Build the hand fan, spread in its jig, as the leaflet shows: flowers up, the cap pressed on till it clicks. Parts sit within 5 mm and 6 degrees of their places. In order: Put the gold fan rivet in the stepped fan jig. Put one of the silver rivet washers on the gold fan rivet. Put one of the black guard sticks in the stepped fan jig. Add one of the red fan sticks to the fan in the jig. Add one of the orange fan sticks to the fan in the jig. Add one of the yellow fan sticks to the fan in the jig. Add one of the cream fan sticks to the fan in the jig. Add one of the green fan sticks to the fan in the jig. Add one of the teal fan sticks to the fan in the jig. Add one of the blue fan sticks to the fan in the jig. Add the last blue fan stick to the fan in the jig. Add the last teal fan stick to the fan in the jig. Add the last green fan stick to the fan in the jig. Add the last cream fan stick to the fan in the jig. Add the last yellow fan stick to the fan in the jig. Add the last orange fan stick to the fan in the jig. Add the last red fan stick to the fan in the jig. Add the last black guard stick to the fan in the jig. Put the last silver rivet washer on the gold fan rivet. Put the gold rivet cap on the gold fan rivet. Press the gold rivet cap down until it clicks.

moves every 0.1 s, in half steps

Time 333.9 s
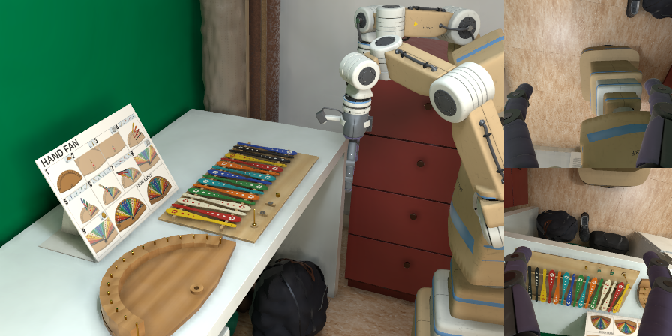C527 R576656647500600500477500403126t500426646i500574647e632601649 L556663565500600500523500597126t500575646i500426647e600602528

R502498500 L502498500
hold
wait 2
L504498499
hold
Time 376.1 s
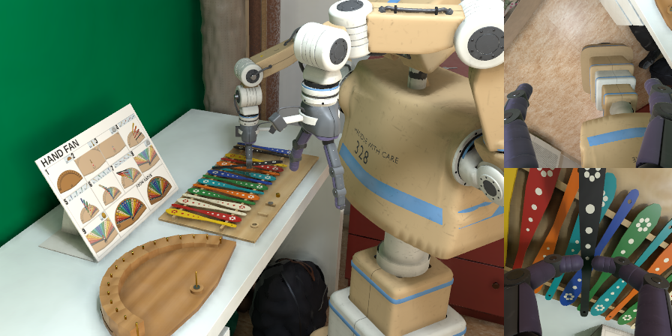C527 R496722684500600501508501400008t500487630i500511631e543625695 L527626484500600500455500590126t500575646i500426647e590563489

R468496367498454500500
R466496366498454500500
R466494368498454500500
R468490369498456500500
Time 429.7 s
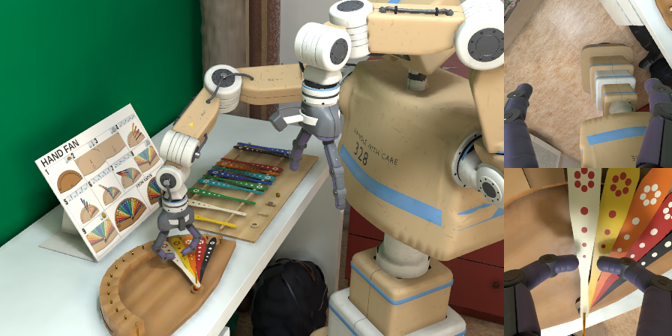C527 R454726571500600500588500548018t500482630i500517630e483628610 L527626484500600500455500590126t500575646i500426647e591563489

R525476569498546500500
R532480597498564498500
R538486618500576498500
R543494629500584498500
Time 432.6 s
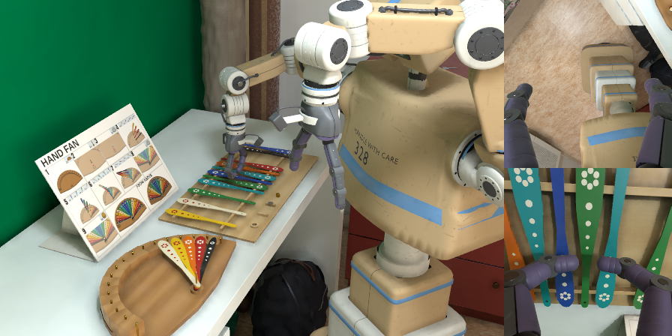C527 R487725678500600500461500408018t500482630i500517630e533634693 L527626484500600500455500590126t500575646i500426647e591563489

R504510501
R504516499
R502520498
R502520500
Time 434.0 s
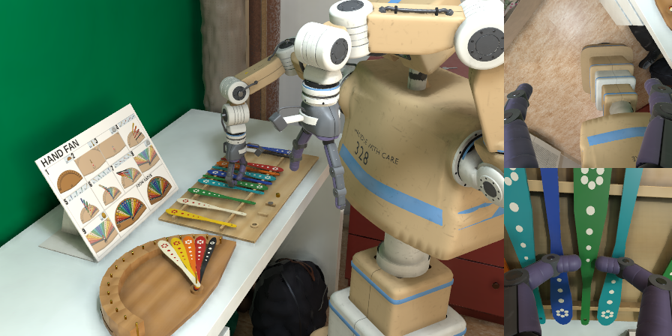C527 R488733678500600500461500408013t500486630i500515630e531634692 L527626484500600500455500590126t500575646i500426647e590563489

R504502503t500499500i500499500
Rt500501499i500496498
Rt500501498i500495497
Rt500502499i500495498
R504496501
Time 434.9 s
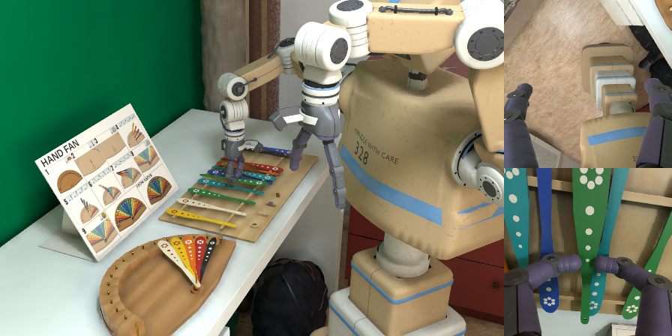C527 R486728673500600500473500404012t500485630i500514630e531634692 L527626484500600500455500590126t500575646i500426647e591563489

R475458410500436500500
R468466391500422500500
R463474376500412500500
R461484372500410500500
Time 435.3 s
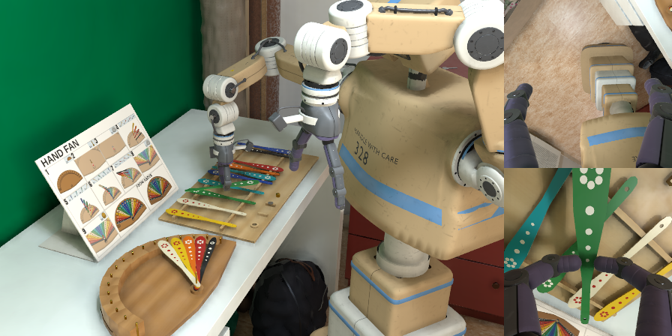C527 R478722649500600500531500405012t500485630i500514630e516632685 L527626484500600500455500590126t500575646i500426647e590563489

R462486370498408500500
R462484368498406500500
R463482372500408500500e415482402
R461480372500408500500e424468387
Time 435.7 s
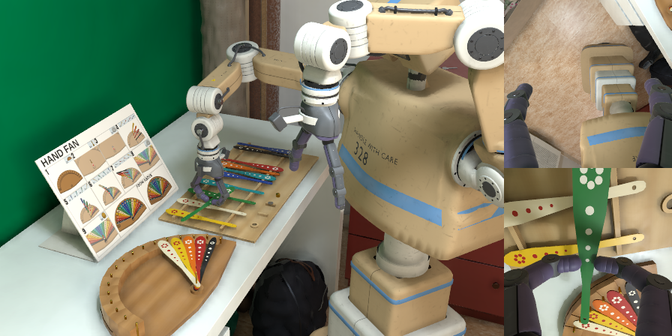C527 R470719621500600500585500447012t500485630i500514630e496630666 L527626484500600500455500590126t500575646i500426647e591563489

R459480371500408502500e433468381
R460484369500408502500
R461490372500410502500
R465496376500412500500
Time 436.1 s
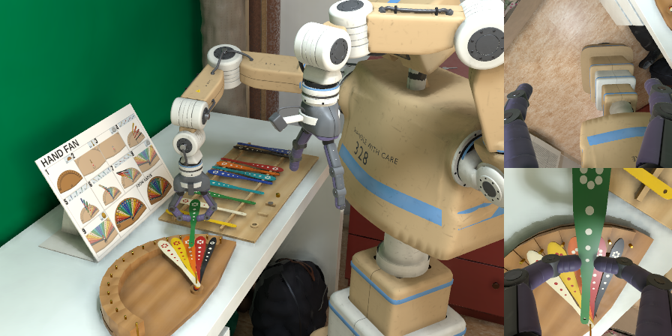C527 R461717594500600501599500512012t500485630i500514630e484625640 L527626484500600500455500590126t500575646i500426647e591563489

R466498380498414502500
R469500395498424502500
R475502412500436502500t500504499
R482502440500456502500
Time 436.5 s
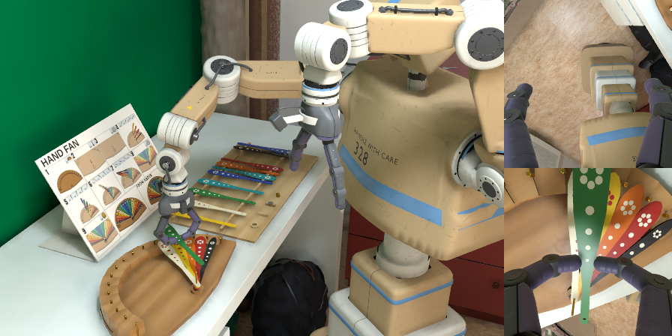C527 R454718573501600500580499560012t500485630i500514630e482625615 L527626484500600500455500590126t500575646i500426647e591563489

R490500464498474502500
R497498483498488502500t500503498
R501496496500496502500
hold
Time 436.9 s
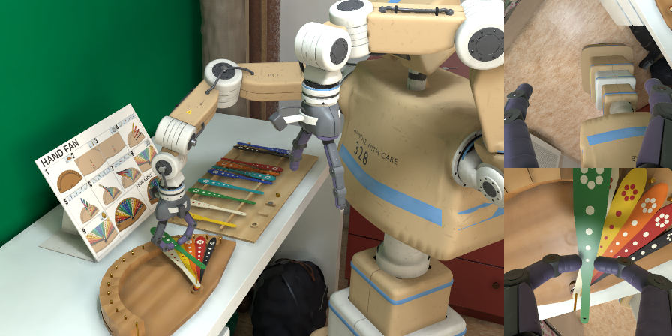C527 R453718569500600500575500567012t500485630i500514630e483626609 L527626484500600500455500590126t500575646i500426647e591563489

R502498500500500502500
R502498500
hold
hold
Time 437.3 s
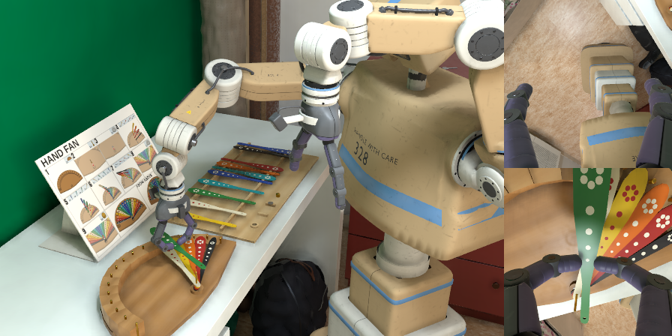C527 R453718569500600500575500567012t500485630i500514630e483626609 L527626484500600500455500590126t500575646i500426647e591563489

hold
R504496503
hold
R504498503
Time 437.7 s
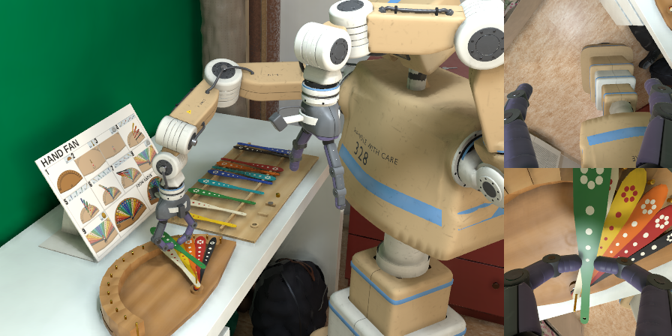C527 R453718570500600500575500567012t500485630i500514630e483625610 L527626484500600500455500590126t500575646i500426647e591563489

hold
hold
R504496501
R502496498
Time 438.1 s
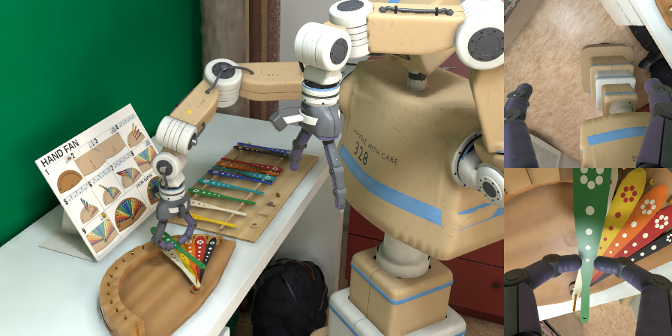C527 R453718570500600500575500567012t500485630i500514630e483626610 L527626484500600500455500590126t500575646i500426647e591563489

R499498496
R495500493
R495500493
R495500493
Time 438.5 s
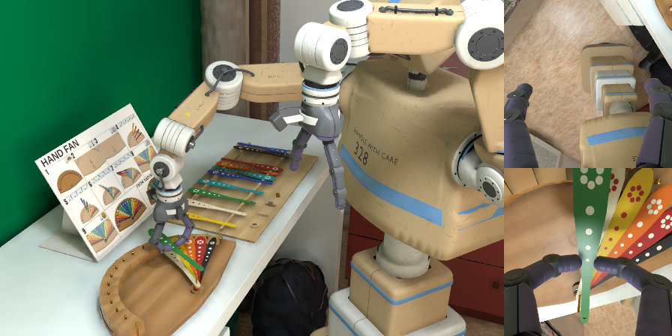C527 R451719568500600500575500567012t500485630i500514630e483626607 L527626484500600500455500590126t500575646i500426647e591563489

R495500493
R495498491
R497500493
R500502498
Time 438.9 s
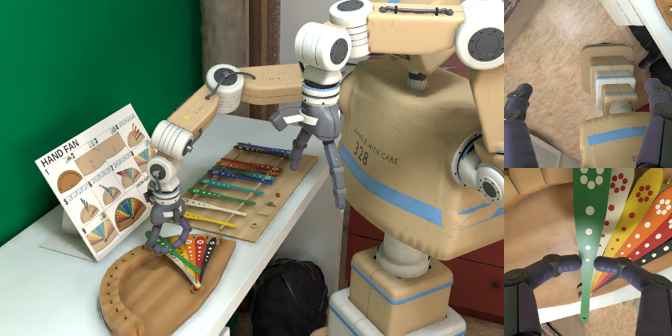C527 R450719567500600500575500566012t500485630i500514630e484627604 L527626484500600500455500590126t500575646i500426647e591563489

R502504500
R504506501
R504506501500502500500
R504506501
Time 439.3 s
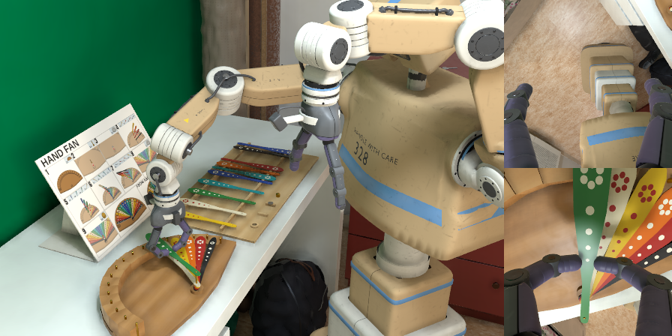C527 R450721567500600500575500566012t500485630i500514630e484628604 L527626484500600500455500590126t500575646i500426647e591563489

R504508501
R502508500
R502508500
R504508503
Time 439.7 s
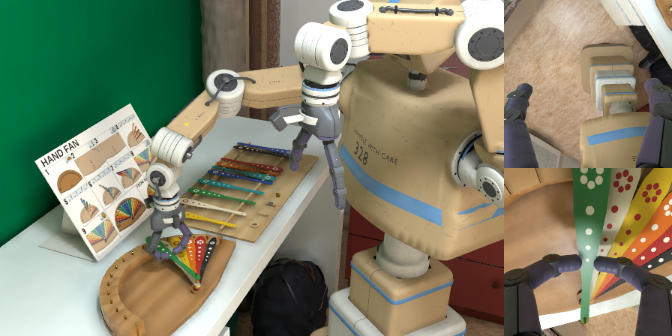C527 R450724567500600500575500566012t500485630i500514630e484630603 L527626484500600500455500590126t500575646i500426647e591563489

R504508503t500504497i500496499
R504508501
R504508501
R502508500
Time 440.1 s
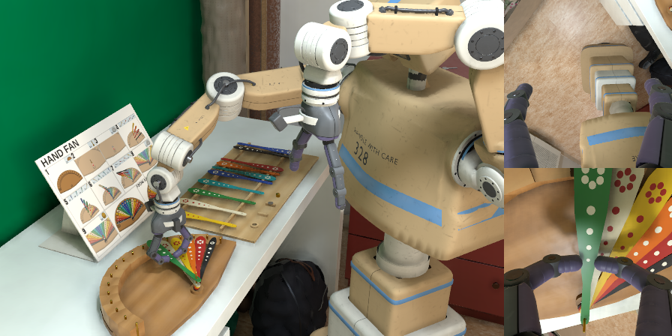C527 R450726567500600500575500566012t500486630i500514631e484632603 L527626484500600500455500590126t500575646i500426647e591563489

R502508500
R504506501
R504504501
R504502501
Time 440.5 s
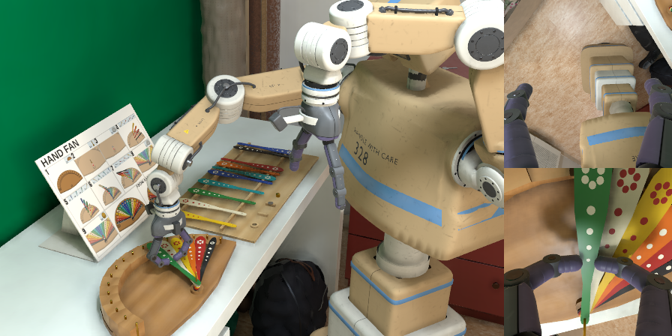C527 R450728567500600500575500566012t500486630i500514631e485633602 L527626484500600500455500590126t500575646i500426647e591563489

hold
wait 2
Rt500502499i500497499
Rt500501500i500499500
Rt500498500i500502500
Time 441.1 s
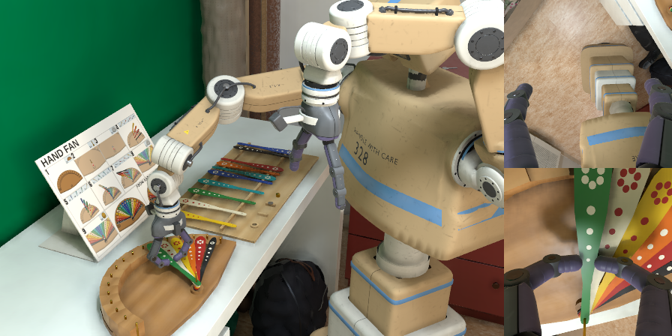C527 R450728567500600500575500566012t500486630i500514631e485633602 L527626484500600500455500590126t500575646i500426647e591563489

Rt500496500i500504500
Rt500497500i500503500
Rt500498500
R504494501
R504490501
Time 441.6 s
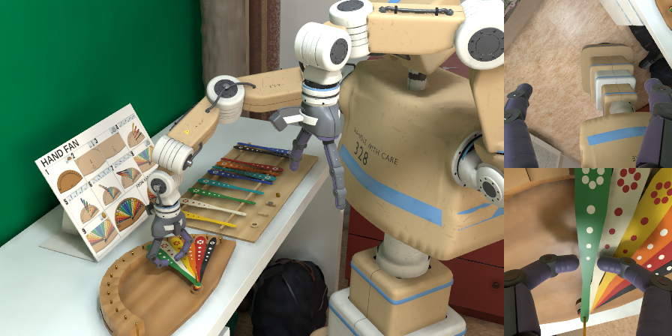C527 R450728567500600500575500566018t500483630i500517631e485633602 L527626484500600500455500590126t500575646i500426647e591563489

R505484507500498500500
R509476520
R514474539500496500500
R521476565500492500500
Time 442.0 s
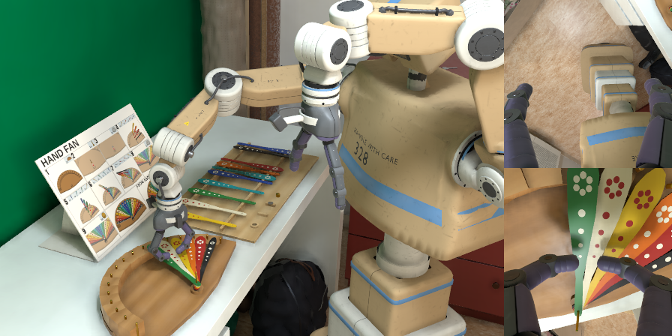C527 R451724571500600500574500567018t500482630i500517631e483630609 L527626484500600500455500590126t500575646i500426647e591563489

R531482591500488498500
R535488614500486498500
R539494627500486498500
R541496627500486498500
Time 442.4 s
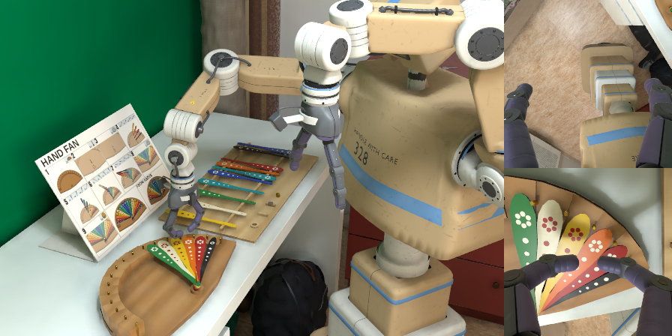C527 R458722593500600500567501574018t500482630i500517631e482626634 L527626484500600500455500590126t500575646i500426647e591563489

R543496629502484498500
R541496627502484498500
R541498629500484498500
R541498627500484500500
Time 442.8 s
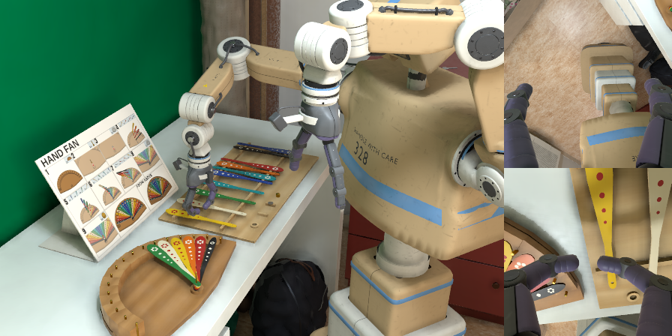C527 R466722621500600500558500581018t500482630i500517631e492625660 L527626484500600500455500590126t500575646i500426647e591563489

R541498627500484500500
R540498623502486498500
R538502622502486498500
R537504616502486500500
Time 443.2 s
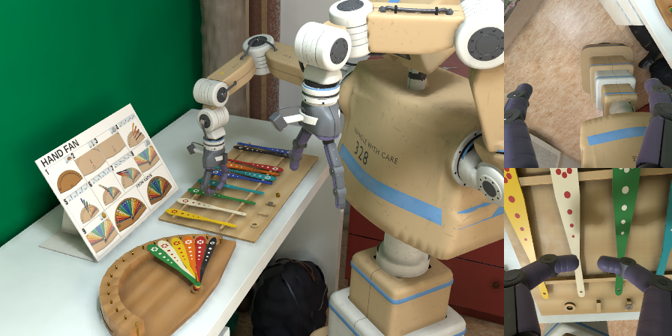C527 R474722648500600499549500587018t500482630i500517631e510630681 L527626484500600500455500590126t500575646i500426647e591563489

R534508607502488500500
R531508593502488500500
R525508575502490500500
R516504549502494500500e524500512
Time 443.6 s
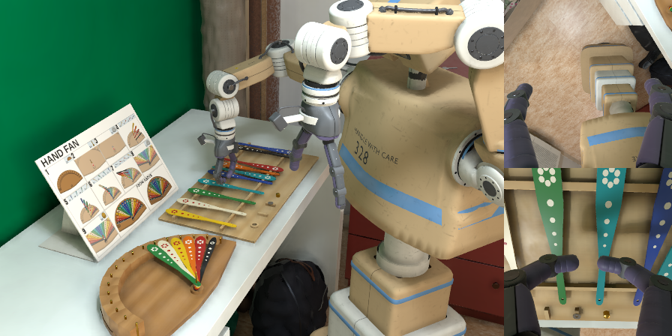C527 R480725668500600499541501591018t500482630i500517631e525635690 L527626484500600500455500590126t500575646i500426647e591563489

R511500528e509490508
R506498511e502494500
hold
hold
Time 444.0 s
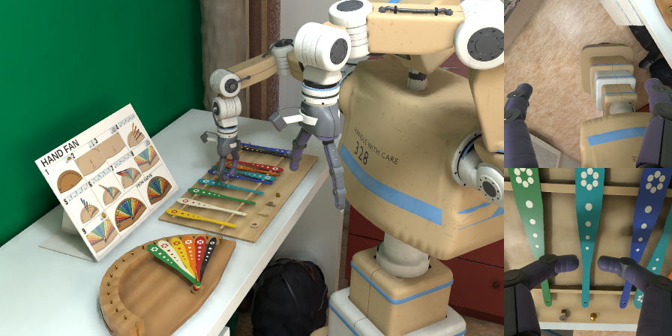C527 R482725672500600500540500592018t500482630i500517631e527634690 L527626484500600500455500590126t500575646i500426647e591563489

R502496500500498500500
hold
hold
R502504498
